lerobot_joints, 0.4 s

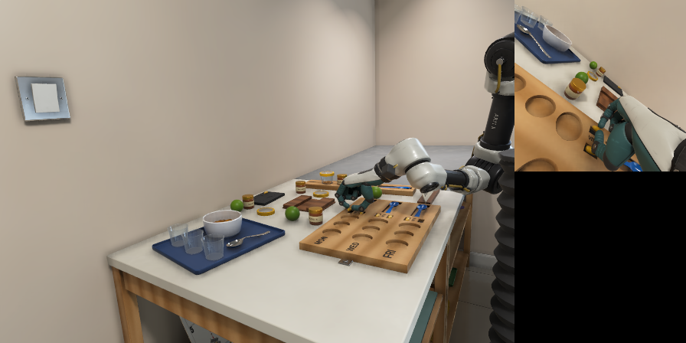R joints -15 16 122 -33 -82 65, 341 -406 21, 13 -25 -96, 50 -82 28, 0, tips 18 35 106, 19 55 108, 7 45 65, -10 41 58, -22 41 53. Torso joints 334. Base. Camera 904 312 316, -37 -91 -18, -92 39 -7
{"j1.pos": -14.5, "j2.pos": 16.0, "j3.pos": 121.7, "j4.pos": -33.1, "j5.pos": -81.6, "j6.pos": 64.5, "grip.pos": 0, "thumb_x.pos": 18.1, "thumb_y.pos": 35.0, "thumb_z.pos": 105.8, "index_x.pos": 19.1, "index_y.pos": 54.8, "index_z.pos": 108.1, "middle_x.pos": 6.7, "middle_y.pos": 44.6, "middle_z.pos": 64.8, "ring_x.pos": -9.7, "ring_y.pos": 41.3, "ring_z.pos": 57.8, "little_x.pos": -21.5, "little_y.pos": 40.8, "little_z.pos": 52.5, "t1.pos": 334.4, "forward.pos": 0.0, "left.pos": 0.0, "turn_left.pos": 0.0}

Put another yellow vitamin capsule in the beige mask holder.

{"j1.pos": -15.0, "j2.pos": 16.6, "j3.pos": 121.7, "j4.pos": -32.6, "j5.pos": -81.3, "j6.pos": 64.8, "grip.pos": 0, "thumb_x.pos": 18.6, "thumb_y.pos": 38.6, "thumb_z.pos": 104.1, "index_x.pos": 19.2, "index_y.pos": 51.2, "index_z.pos": 105.9, "middle_x.pos": 6.7, "middle_y.pos": 44.6, "middle_z.pos": 64.8, "ring_x.pos": -9.8, "ring_y.pos": 41.5, "ring_z.pos": 57.6, "little_x.pos": -20.9, "little_y.pos": 40.2, "little_z.pos": 52.6, "t1.pos": 334.0, "forward.pos": 0.1, "left.pos": 0.1, "turn_left.pos": 0.0}
